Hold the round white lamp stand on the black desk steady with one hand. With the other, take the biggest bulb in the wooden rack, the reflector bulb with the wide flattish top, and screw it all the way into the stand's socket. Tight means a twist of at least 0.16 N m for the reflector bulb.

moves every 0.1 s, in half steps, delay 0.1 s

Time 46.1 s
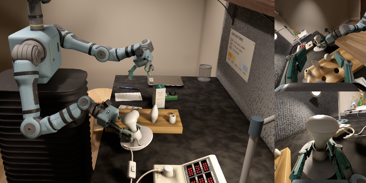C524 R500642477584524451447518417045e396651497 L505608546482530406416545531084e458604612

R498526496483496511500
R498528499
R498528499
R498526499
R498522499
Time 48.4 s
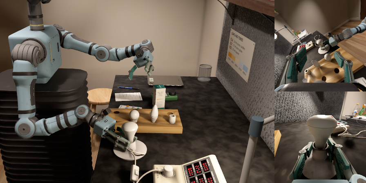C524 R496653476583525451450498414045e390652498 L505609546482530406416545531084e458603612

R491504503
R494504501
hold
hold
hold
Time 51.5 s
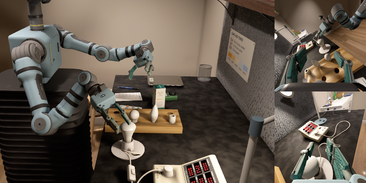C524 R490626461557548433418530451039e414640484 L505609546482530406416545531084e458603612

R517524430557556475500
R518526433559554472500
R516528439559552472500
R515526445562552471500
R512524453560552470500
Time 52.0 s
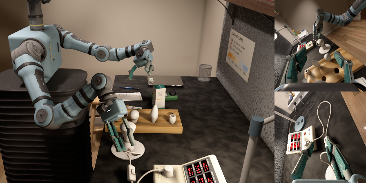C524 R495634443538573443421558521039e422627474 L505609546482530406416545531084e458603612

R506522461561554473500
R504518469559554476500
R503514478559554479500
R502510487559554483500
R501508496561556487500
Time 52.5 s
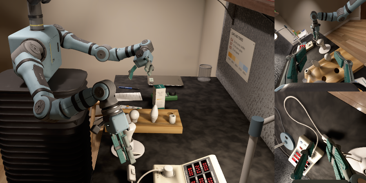C524 R496640434534590472461540583039e425615468 L505609546482530406416545531084e458603612

R499504504559554491500
R501502510547542495500
R501500510531526496500
R500498507518514498500
hold
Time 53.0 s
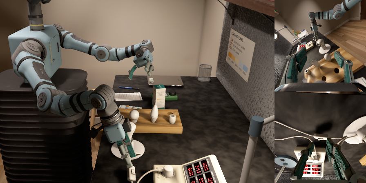C524 R496641435534594500499500600039e429607467 L505609546482530406416545531084e458603612

hold
hold
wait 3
R500510500500500500497
R502522501
R502530501
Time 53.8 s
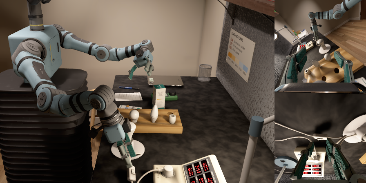C524 R497643435534594501499499600036e429607467 L505608546482530406416545531084e458603612

R500532500
R497530501
R496522502
R494522501
R496520499
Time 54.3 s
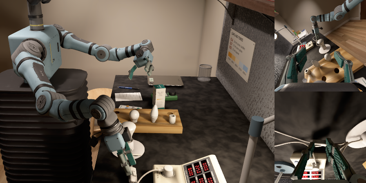C524 R496650435534594501499499600036e427610467 L505609546482530406416545531084e458603612

R497518501
R497512501
R497506501
R500502500
hold
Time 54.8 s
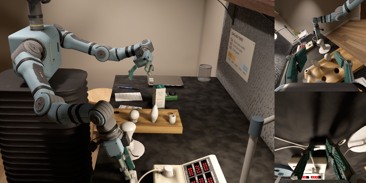C524 R496654435534594501499499600036e426612467 L505609546482530406416545531084e458603612

hold
hold
R499492502
R497484501
R494472501
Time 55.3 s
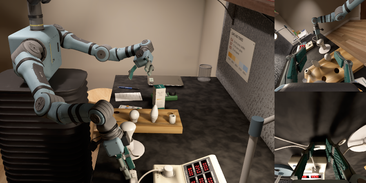C524 R495653435534594501499499600036e426611467 L505609546482530406416545531084e458603612

R493458500
R490442501
R488434500
R490442501
R493460500
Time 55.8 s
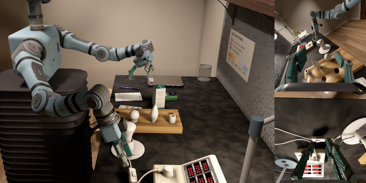C524 R493639435534594500499500600036e425608464 L505609546482530406416545531084e458603612

R497480501
hold
hold
hold
hold
R476474501500500500540
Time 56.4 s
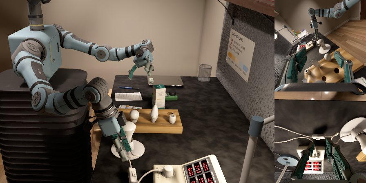C524 R493636435534594501499499600036e426605464 L505609546482530406416545531084e458603612

R452448500500500500540
R440436501500500500540
R444438502500500500537
R466462501502498501500
R487490501
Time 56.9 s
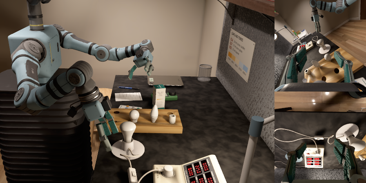C524 R481622435535594499500501600085e415601457 L505608546482530406416545531084e458603612

hold
R500500500
hold
R499498502
hold
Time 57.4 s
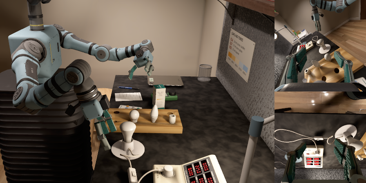C524 R480622435534594501499500600085e414600456 L505609546482530406416545531084e458603612

hold
hold
hold
hold
hold
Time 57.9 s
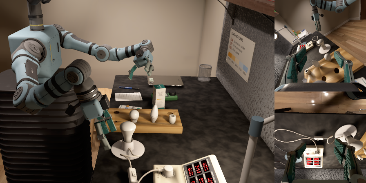C524 R480622435534594501499500600085e414600456 L505609546482530406416545531084e458603612

hold
hold
hold
hold
hold
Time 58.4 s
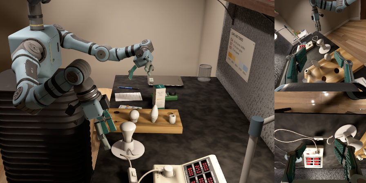C524 R480622435534594501499500600085e414600456 L505609546482530406416545531084e458603612

done
